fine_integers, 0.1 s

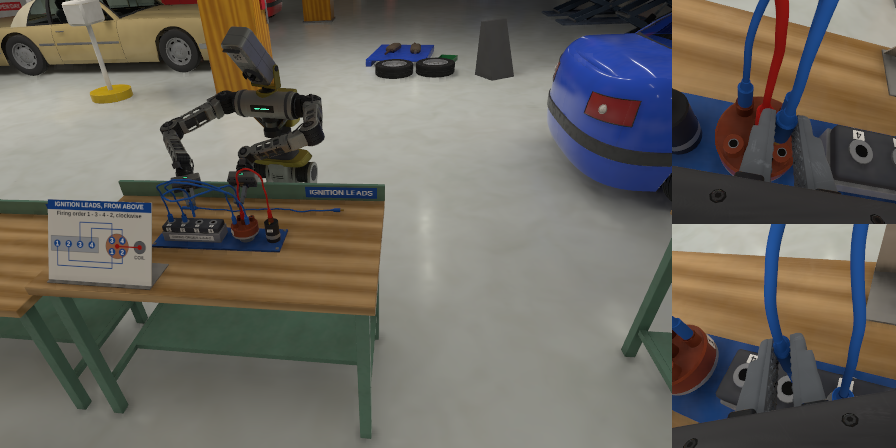R 643 -82 174, 68 52 -51, 61 -79 0, 12. L 577 95 168, 81 15 -57, 18 -98 0, 15. Base. Camera 1846 969 1013, -78 -29 -55, -31 95 -6
64341,-8214,17375,-23523,-7995,-13374,1204,57672,9523,16845,-26965,-2417,-14212,1548,0,0,0

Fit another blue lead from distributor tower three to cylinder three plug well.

64029,-7884,16625,-23517,-8007,-13388,2,57668,9127,16046,-26938,-2473,-14206,0,-2,4,1
